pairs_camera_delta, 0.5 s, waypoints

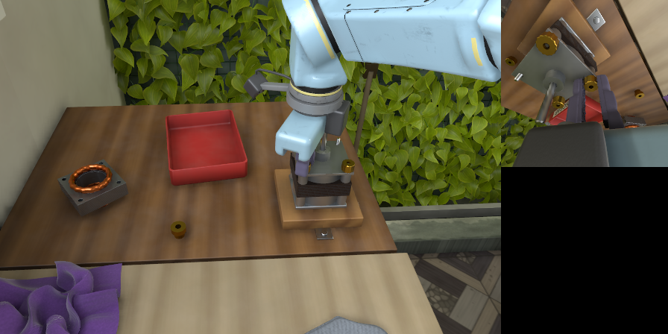R 79 -12 579, 0 77 64, -42 58 -70, 16. Camera 463, 1 -77 -63

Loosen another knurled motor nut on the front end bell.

position x=-9 y=+1 z=-2 rotation rx=+0.1 ry=-52.3 rz=-42.9 grip=-16
